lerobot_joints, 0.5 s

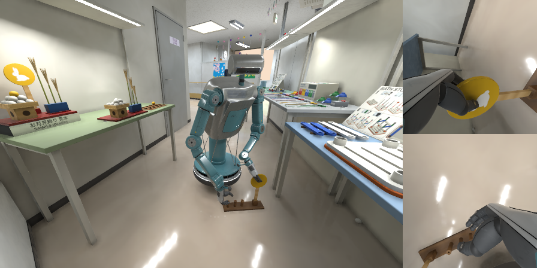R joints 20 29 -33 66 -127 40 -80, 385 -225 231, 15 81 -56, -10 -55 -83, 40, tips 15 19 124, 21 74 126, 4 74 125. L joints 36 8 -88 63 -48 -66 66, 418 65 270, 36 47 -80, -83 56 -4, 3, tips 16 -37 124, 22 -55 125, 5 -55 125. Torso joints 18. Base. Camera 911 -844 1036, -75 55 -37, 59 81 -1
{"right_j1.pos": 20.0, "right_j2.pos": 28.5, "right_j3.pos": -32.6, "right_j4.pos": 65.6, "right_j5.pos": -126.8, "right_j6.pos": 39.9, "right_j7.pos": -80.1, "right_grip.pos": 42, "right_thumb_x.pos": 15.2, "right_thumb_y.pos": 19.2, "right_thumb_z.pos": 124.2, "right_index_x.pos": 21.3, "right_index_y.pos": 74.1, "right_index_z.pos": 125.6, "right_middle_x.pos": 4.3, "right_middle_y.pos": 74.5, "right_middle_z.pos": 125.3, "left_j1.pos": 36.1, "left_j2.pos": 8.0, "left_j3.pos": -87.8, "left_j4.pos": 63.1, "left_j5.pos": -47.9, "left_j6.pos": -65.7, "left_j7.pos": 66.2, "left_grip.pos": 3, "left_thumb_x.pos": 15.7, "left_thumb_y.pos": -36.6, "left_thumb_z.pos": 124.0, "left_index_x.pos": 21.8, "left_index_y.pos": -54.6, "left_index_z.pos": 125.2, "left_middle_x.pos": 4.9, "left_middle_y.pos": -55.1, "left_middle_z.pos": 125.1, "t1.pos": 17.6, "forward.pos": 0.0, "left.pos": 0.0, "turn_left.pos": 0.0}

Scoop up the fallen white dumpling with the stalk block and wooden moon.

{"right_j1.pos": 20.0, "right_j2.pos": 28.5, "right_j3.pos": -32.6, "right_j4.pos": 65.5, "right_j5.pos": -126.7, "right_j6.pos": 39.9, "right_j7.pos": -80.2, "right_grip.pos": 41, "right_thumb_x.pos": 15.0, "right_thumb_y.pos": 19.0, "right_thumb_z.pos": 124.0, "right_index_x.pos": 21.3, "right_index_y.pos": 73.8, "right_index_z.pos": 125.1, "right_middle_x.pos": 4.1, "right_middle_y.pos": 74.3, "right_middle_z.pos": 125.5, "left_j1.pos": 38.6, "left_j2.pos": 15.3, "left_j3.pos": -87.3, "left_j4.pos": 71.2, "left_j5.pos": -42.8, "left_j6.pos": -61.3, "left_j7.pos": 66.4, "left_grip.pos": 0, "left_thumb_x.pos": 17.4, "left_thumb_y.pos": -59.1, "left_thumb_z.pos": 114.5, "left_index_x.pos": 20.0, "left_index_y.pos": -39.8, "left_index_z.pos": 118.5, "left_middle_x.pos": 5.0, "left_middle_y.pos": -47.2, "left_middle_z.pos": 121.4, "t1.pos": 17.9, "forward.pos": 0.0, "left.pos": 0.0, "turn_left.pos": 0.0}
